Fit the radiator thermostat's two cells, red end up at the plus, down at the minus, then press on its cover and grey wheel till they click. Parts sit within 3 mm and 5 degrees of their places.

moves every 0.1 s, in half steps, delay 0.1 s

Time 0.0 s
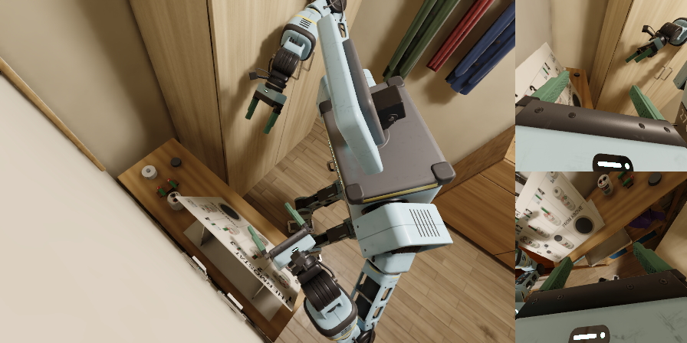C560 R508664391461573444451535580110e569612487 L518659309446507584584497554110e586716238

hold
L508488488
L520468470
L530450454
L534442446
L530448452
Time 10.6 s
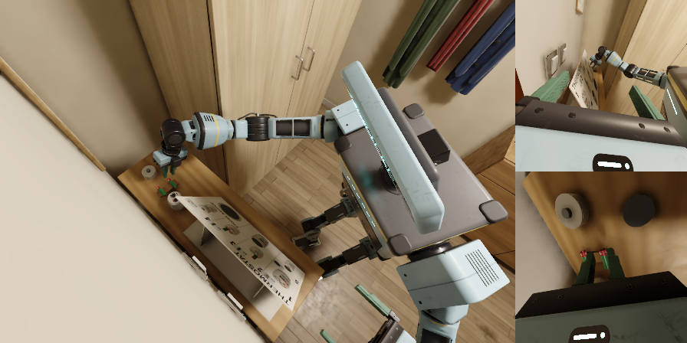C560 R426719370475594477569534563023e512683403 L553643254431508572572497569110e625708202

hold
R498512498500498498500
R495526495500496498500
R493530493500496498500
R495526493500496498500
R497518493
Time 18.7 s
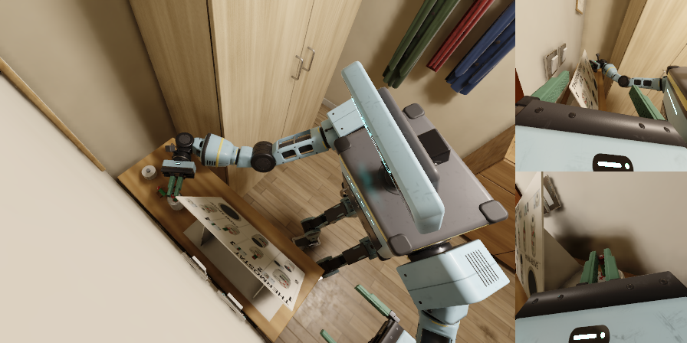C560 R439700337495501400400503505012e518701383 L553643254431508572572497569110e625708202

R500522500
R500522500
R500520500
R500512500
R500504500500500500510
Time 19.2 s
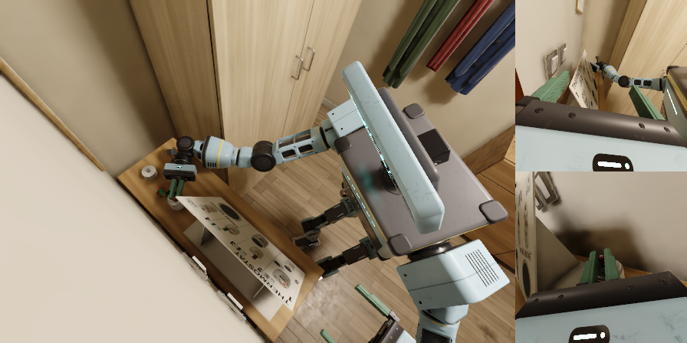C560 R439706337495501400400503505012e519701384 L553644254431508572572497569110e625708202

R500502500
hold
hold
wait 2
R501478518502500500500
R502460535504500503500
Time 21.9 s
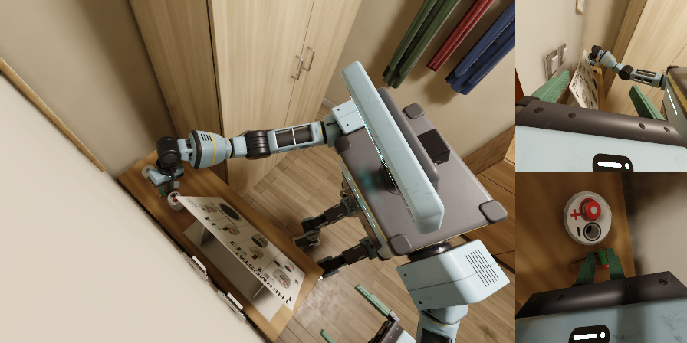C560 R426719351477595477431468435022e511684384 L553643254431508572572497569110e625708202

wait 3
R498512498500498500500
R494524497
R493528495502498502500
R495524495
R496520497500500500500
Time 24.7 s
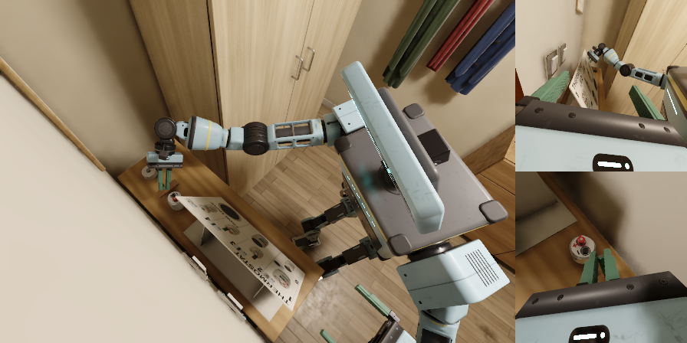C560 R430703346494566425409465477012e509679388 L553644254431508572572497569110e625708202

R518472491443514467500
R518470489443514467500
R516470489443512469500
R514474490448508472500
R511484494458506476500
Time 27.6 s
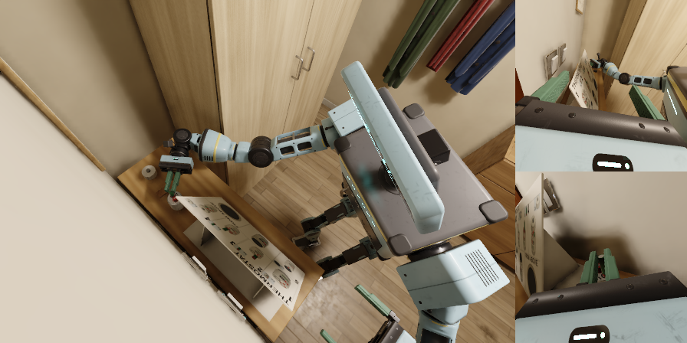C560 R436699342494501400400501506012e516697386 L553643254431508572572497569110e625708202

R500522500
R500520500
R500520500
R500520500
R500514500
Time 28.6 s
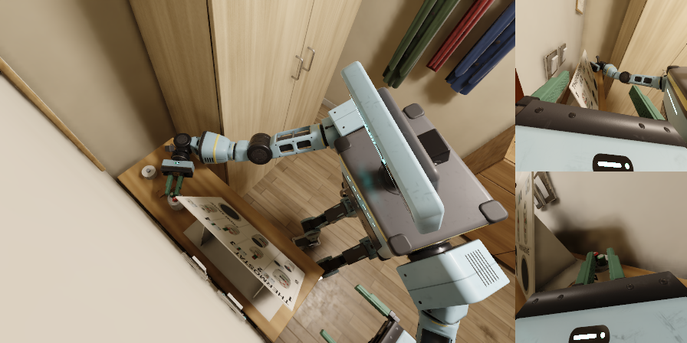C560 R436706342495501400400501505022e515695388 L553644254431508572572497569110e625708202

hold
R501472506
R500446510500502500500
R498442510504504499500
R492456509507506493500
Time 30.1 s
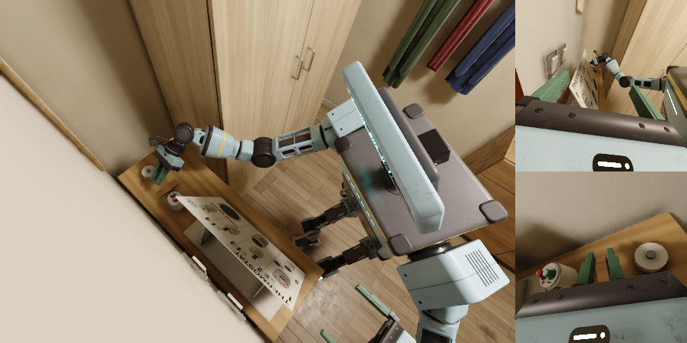C560 R416713358449558436432518571022e518701388 L553643254431508572572497569110e625708202

R467506569522554502540
R475500558517544505540
R481506539511530504527e503504484
R484514519508516503500e500500480
R488512508e499498484
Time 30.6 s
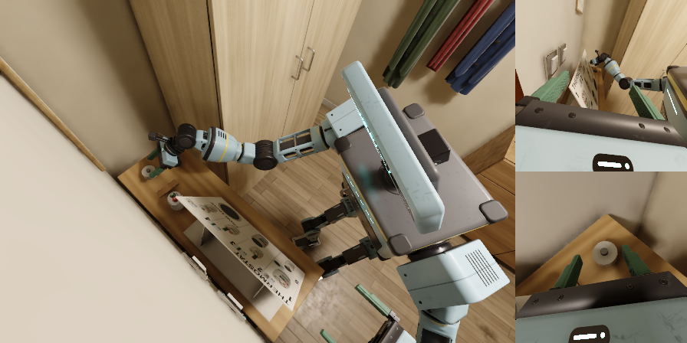C560 R407716375428566477471501596072e520704387 L553643254431508572572497569110e625708202

R495506503502502500500e498498487
hold
hold
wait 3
R494510497
R491520494
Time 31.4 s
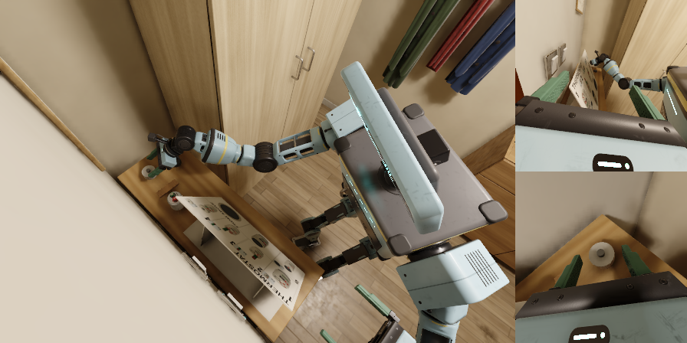C560 R406718376427566480472499596072e520704384 L553643254431508572572497569110e625708201

R489524494
R487526494498498500500
R489522496
R490518498500500500500
R492514499
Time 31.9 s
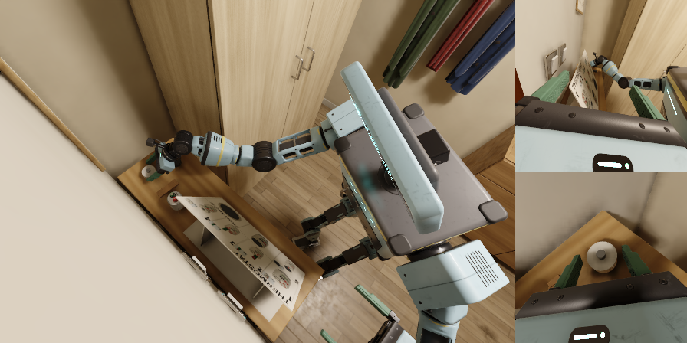C560 R403724374428566478471500596072e519702384 L553644254431508572572497569110e625708201

R496508499
R498504500
hold
hold
R500500500500500500460
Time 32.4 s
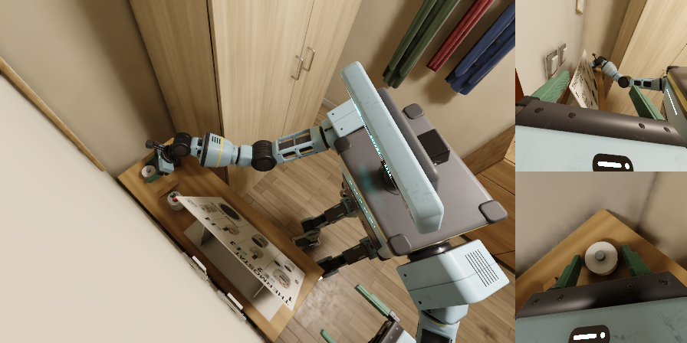C560 R402726374428566479472500596072e518701384 L553644254431508572572497569110e625708201

R500500500500500500460
R500500500500500500460
R500500500500500500460
R500500500500500500490
R500500500500500500490
R500500500500500500490
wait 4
R502480498
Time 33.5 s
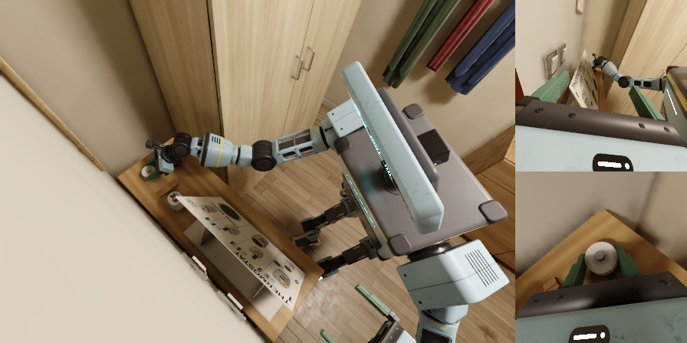C560 R402726374428566479472500596053e518701384 L553644254431508572572497569110e625708201

R507460495
R525454486500494498500
R545458476503490494500
R566460463503486492500
R583458456504482491500e527532462
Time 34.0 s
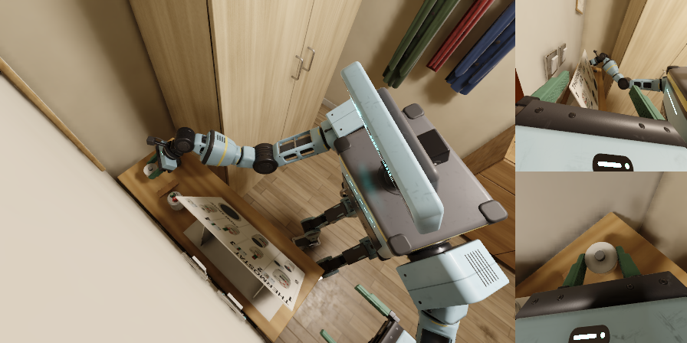C560 R409716370430568476467499594053e520703382 L553644254431508572572497569110e625708201

R592462452504480491500
R595462448504480491500
R595462448506478489500
R593462450506480489500
R582466452504482491500
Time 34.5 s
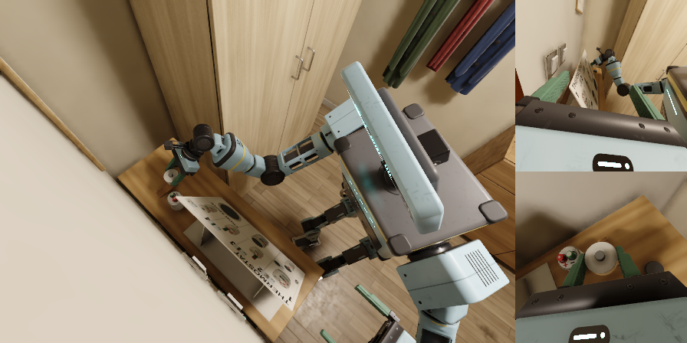C560 R435704357441574467450499587053e527711374 L553643254431508572572497569110e625708201

R565474459501484492500
R538488468501488494500
R515502476501492494500
R503504484
hold
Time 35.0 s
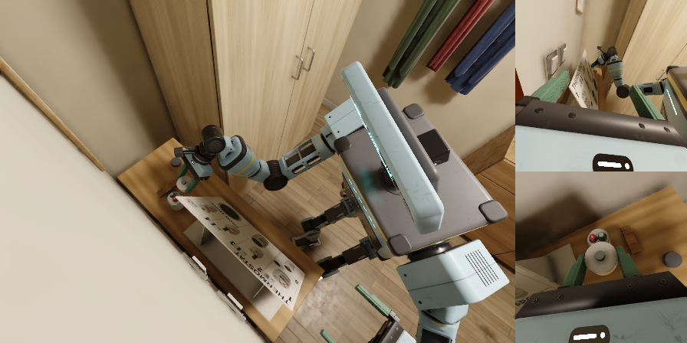C560 R446700348450578463441501581053e529712368 L553644254431508572572497569110e625708201

hold
hold
hold
R500502500
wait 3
R490498490500500502500
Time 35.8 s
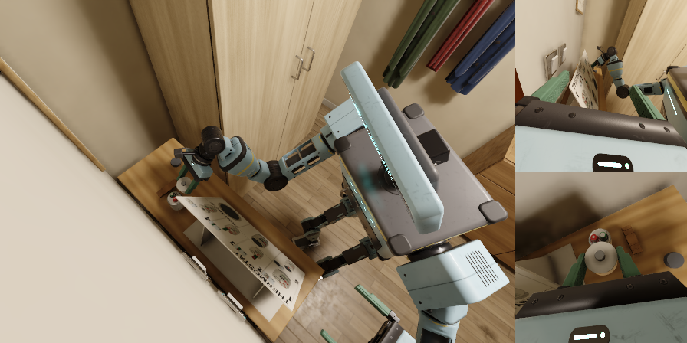C560 R446701348450578463441501581053e529712368 L553644254431508572572497569110e625708201

R477496480e490488500
R470498474
R466500475
R468500478
R473502481
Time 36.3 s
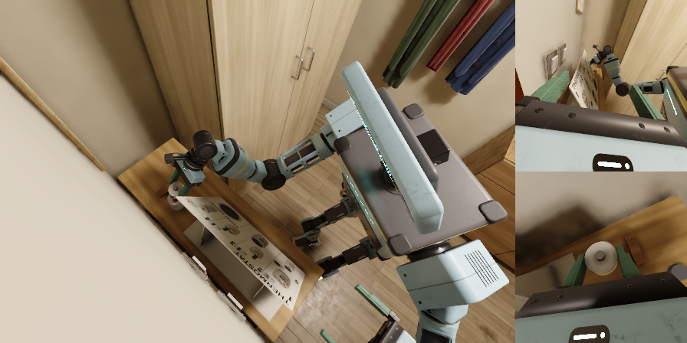C560 R439700342449578463441500581053e526708367 L553644254431508572572497569110e625708201

R479506484
R484510487
R489514492
R494516497
R500518500
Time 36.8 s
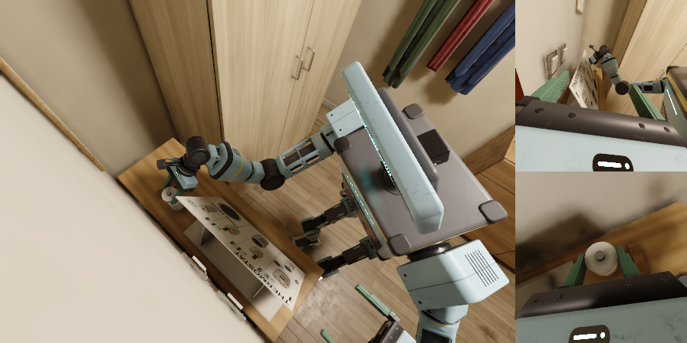C560 R435703339449577463441500581053e525705366 L553644254431508572572497569110e625708201

R500516500
R500514500
R502510500
R504504503
R504500503
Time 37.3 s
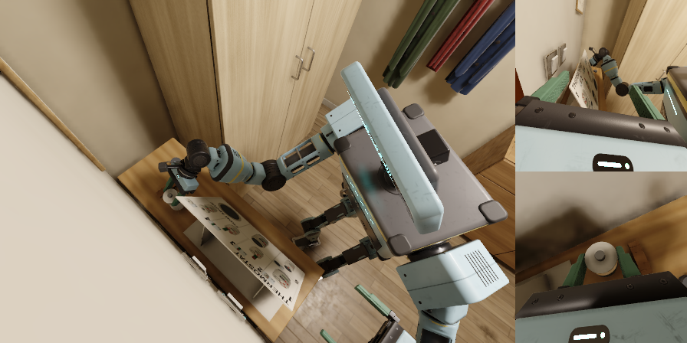C560 R435707339449577463441500581053e526707366 L553644254431508572572497569110e625708201

R506500503
R506500503
R504500503500500502500
R504502503499500504500
R505502505497500506500
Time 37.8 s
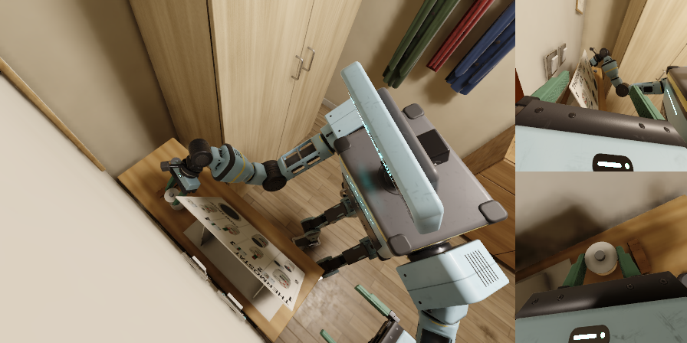C560 R436707339448577462441500581053e527709366 L553644254431508572572497569110e625708201

R505502505495500507500
R504500503492500509500
R502502502492500509500
R502502502494500509500
R502502502494500509500
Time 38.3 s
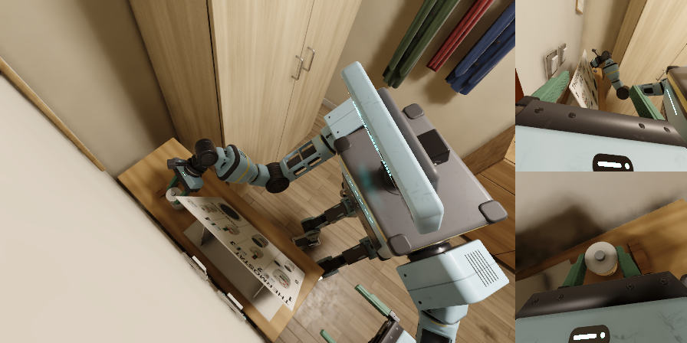C560 R437707340442570458441500581053e531713366 L553644254431508572572497569110e625708201

R502502500495500507500
R502504500495500505500
R500504500497500504500
hold
hold
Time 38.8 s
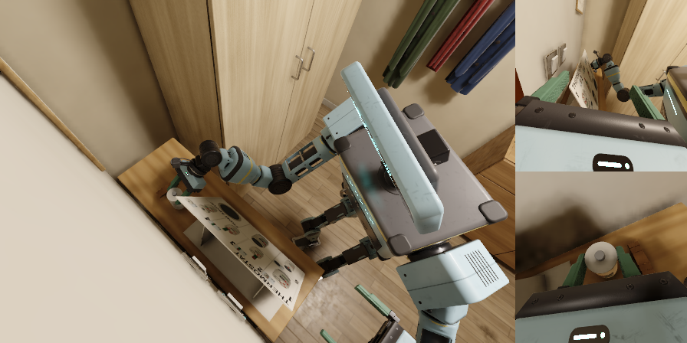C560 R437708340439565455441500581053e534716366 L553644254431508572572497569110e625708201

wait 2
R500504500
R500510500
R500516500
R500520500
R500526500
R500530500
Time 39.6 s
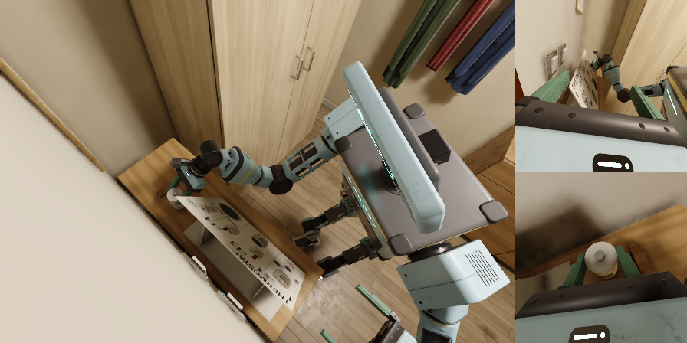C560 R437708340438564455441499581053e535717366 L553643254431508572572497569110e625708201

R500530500
hold
hold
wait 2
R500522500e501502508
R500514500
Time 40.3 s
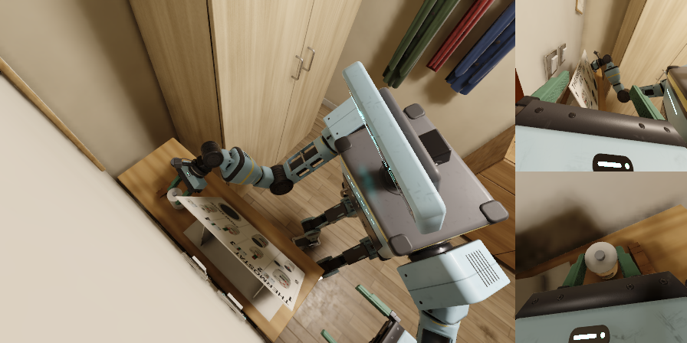C560 R437708340437563454441499581053e535718366 L554644254431508572572497569110e625708202

R500506500
R500502500
R500500500
R500500502500500498525
hold
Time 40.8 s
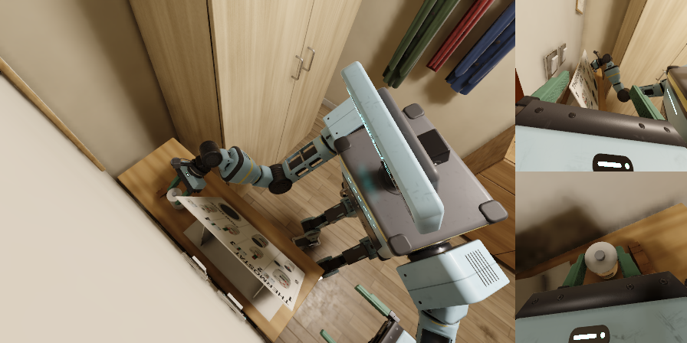C560 R437708340438565455441500581053e534717367 L553644254431508572572497569110e625708201

hold
hold
hold
hold
R515482509
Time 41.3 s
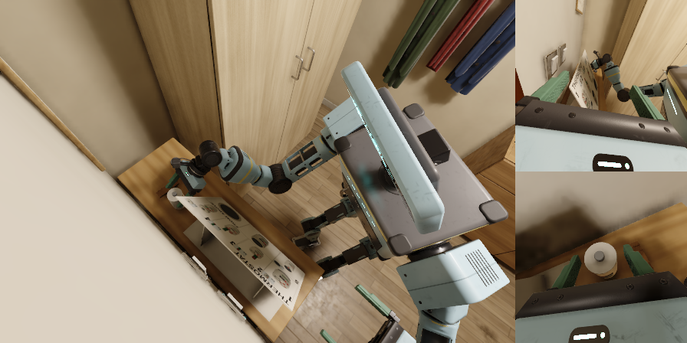C560 R437708340439565455441500581078e534717367 L553643254431508572572497569110e625708202

R525466519
R523468529500504500500
R515480539500508500500
R503496560502516498500
R494510578502524498486
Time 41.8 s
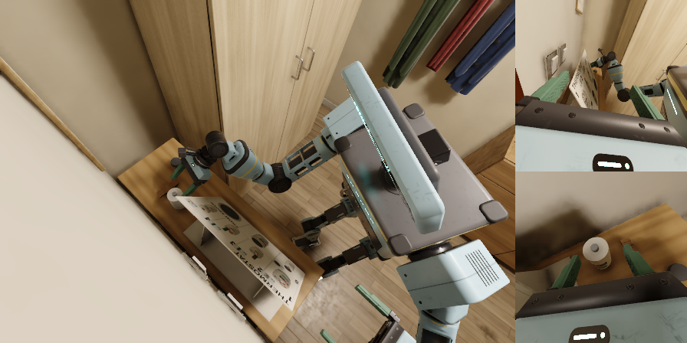C560 R442702348436565458445500583078e534717368 L553643254431508572572497569110e625708202

R484524595500530500500e510510502
R477536603500534500500e511508494
R474544605500536498500e508506491
R473548603502536498500e503502494
R473546589502530500500
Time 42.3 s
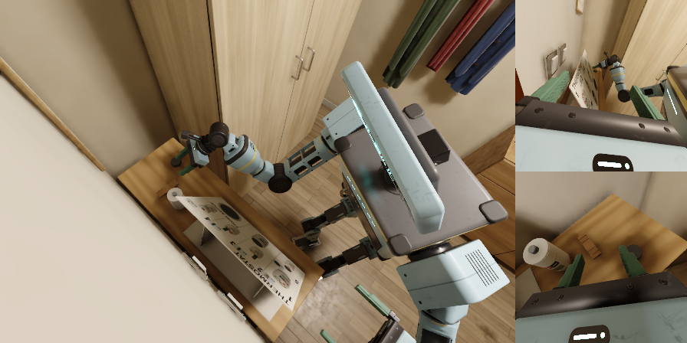C560 R436710375428566479472500596064e536719369 L553644254431508572572497569110e625708202

R475540571502524500500e498498502
R477534545500518500500e496492487
R482524519500510500500e496492487
R491514506
R496506501
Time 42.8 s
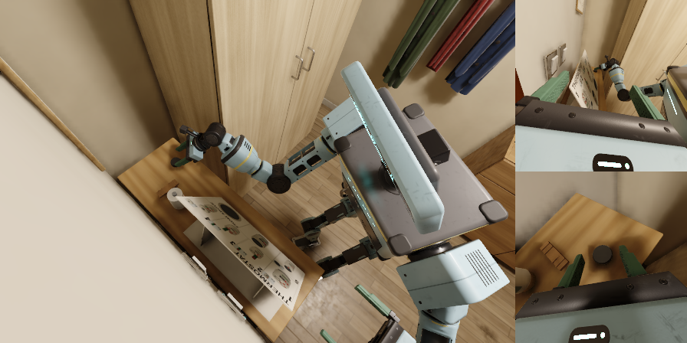C560 R430719389425566492489499599064e535718369 L553644254431508572572497569110e625708201

hold
hold
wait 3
R494510499
R487522495
R482526497
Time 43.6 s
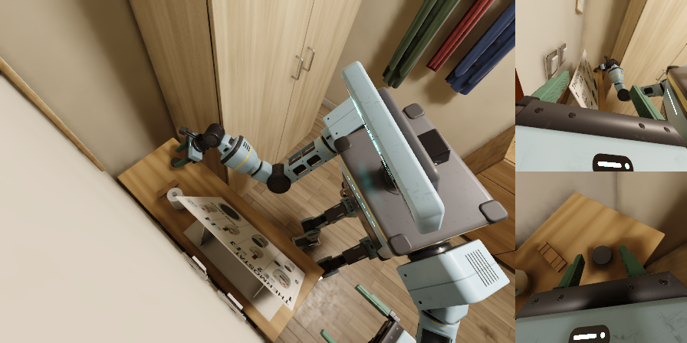C560 R429721389425566492489499599064e535718369 L553643254431508572572497569110e625708201

R484522497
R490516498
R494510499
R496506499
hold
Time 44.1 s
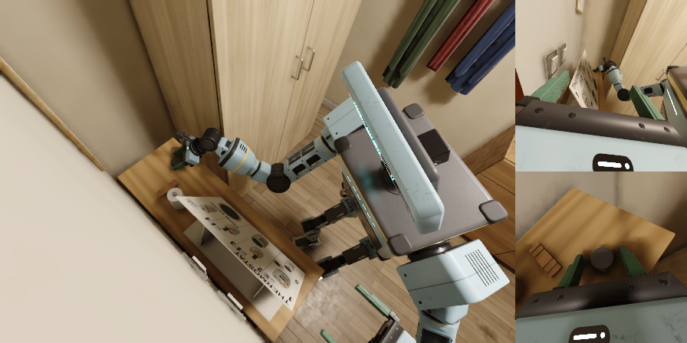C560 R426726388425566492489499599064e535718369 L553643254431508572572497569110e625708201

hold
R500500502500500500460
R500502500500500500460
R500500500500500500460
R500500500500500500460
R500500500500500500490
